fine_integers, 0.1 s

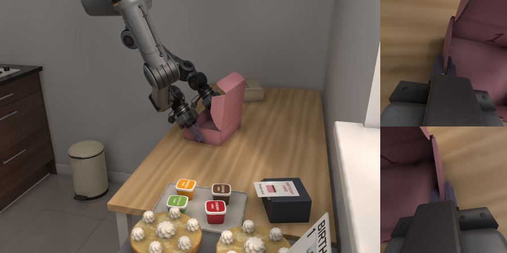R 269 45 22, 57 -26 -78, -42 -91 0, 10. L 370 249 29, 60 -27 -75, -42 -91 0, 9. Base. Camera 323 -1294 648, -7 92 -39, 100 6 -2
26913,4474,2195,27720,-6049,9853,1000,36970,24851,2897,27456,-6007,10365,922,0,0,0

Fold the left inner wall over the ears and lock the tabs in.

26872,4383,1939,27692,-6056,10008,109,36753,24574,2090,27320,-6089,10437,862,-10,-21,-5
